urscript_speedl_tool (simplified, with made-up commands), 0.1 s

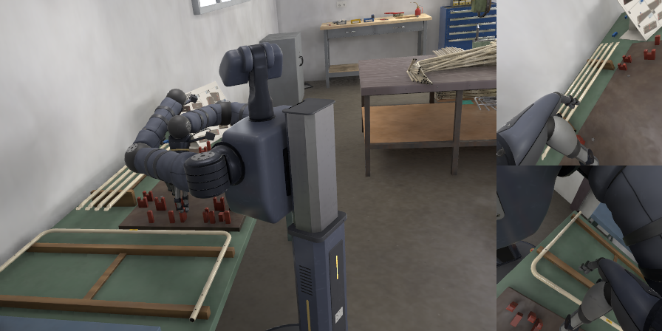R -254 595 1268, 5 97 24, -20 24 -95, 96, tips 15 -12 123, 23 106 124, 6 106 125, -10 40 66, -21 39 60. L -370 541 1642, 0 100 0, 78 0 -63, 96, tips 15 12 123, 23 -106 124, 6 -106 125, -10 -40 66, -22 -39 60. Base. Camera 1562, -4 37 93, 99 11 0

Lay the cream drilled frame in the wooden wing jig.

right: speedl(in_tool([0.004, 0.050, 0.064, 0.00, 0.00, 0.00]), a=5)
right: rq_move(0)
right: set_thumb([0.002, 0.047, 0.009])
right: set_index([0.001, -0.081, 0.010])
right: set_middle([0.000, -0.050, 0.000])
right: set_ring([0.000, 0.000, 0.000])
right: set_little([0.000, 0.000, 0.000])
left: speedl(in_tool([-0.085, -0.031, 0.011, 0.00, 0.00, 0.00]), a=5)
left: rq_move(0)
left: set_thumb([0.000, -0.047, 0.009])
left: set_index([0.011, 0.081, 0.010])
left: set_middle([-0.001, 0.050, 0.000])
left: set_ring([0.000, 0.000, 0.000])
left: set_little([0.000, 0.000, 0.000])
set_base([0.000, 0.000, 0.00])
